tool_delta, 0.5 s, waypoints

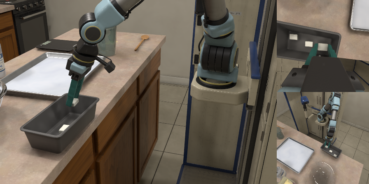R -205 439 881, -32 94 9, 24 -1 97, 35. Camera 522, 0 43 90, 100 0 0

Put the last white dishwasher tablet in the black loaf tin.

R475492554501499500515
